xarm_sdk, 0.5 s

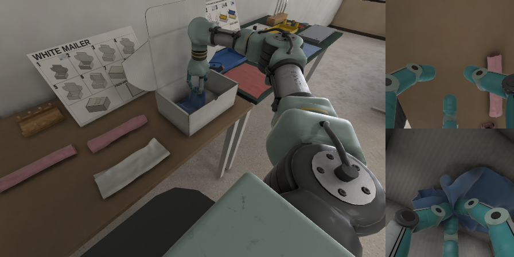R 538 -493 86, 0 0 -100, -4 100 0, 5, tips 0 -5 145, 11 8 147, -10 8 147. L 495 311 200, 17 10 -98, 92 33 20, 40, tips 0 28 147, 25 -14 146, -25 -14 147. Base. Head -42 48. Camera 84 -53 535, 49 -45 -75, -67 -74 0
right.set_servo_cartesian([538.0, -493.5, 86.1, 179.9, -0.1, -177.9])
right.set_gripper_position(28)
right.move_thumb(0.0, -4.7, 144.7)
right.move_index(10.8, 7.8, 147.5)
right.move_middle(-10.5, 8.0, 147.4)
left.set_servo_cartesian([495.3, 311.4, 199.8, 168.7, -2.3, 110.0])
left.set_gripper_position(241)
left.move_thumb(0.0, 27.9, 146.8)
left.move_index(24.5, -13.8, 146.1)
left.move_middle(-24.6, -14.0, 146.9)
base.move(0.0, 0.0, 0.0)
head.move(-41.9, 48.1)

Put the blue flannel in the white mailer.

right.set_servo_cartesian([536.1, -504.3, 72.1, 180.0, -0.1, -177.9])
right.set_gripper_position(5)
right.move_thumb(0.0, -1.2, 142.8)
right.move_index(11.2, 6.7, 147.0)
right.move_middle(-11.0, 6.2, 147.0)
left.set_servo_cartesian([495.2, 311.5, 199.7, 168.7, -2.3, 110.0])
left.set_gripper_position(242)
left.move_thumb(0.0, 28.3, 147.1)
left.move_index(24.7, -14.1, 146.2)
left.move_middle(-24.7, -14.7, 146.1)
